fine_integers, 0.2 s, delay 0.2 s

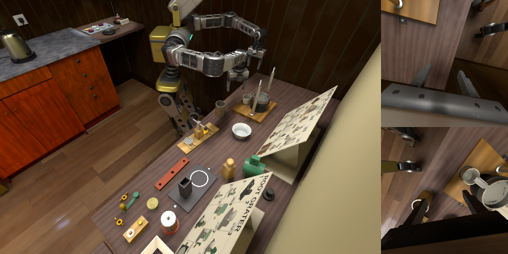R 410 -150 156, 0 0 -100, 95 31 0, 85. L 525 131 163, 0 1 -100, -87 50 1, 65. Base. Camera 341 -1164 846, -15 68 -72, 98 18 -4
41001,-14955,15620,18478,25353,2,8486,52462,13085,16296,15724,-27191,-104,6487,0,0,0

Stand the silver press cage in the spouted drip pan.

34219,-21333,14384,19010,25015,-14,8487,52449,13071,16320,15728,-27200,-109,6487,0,3,5
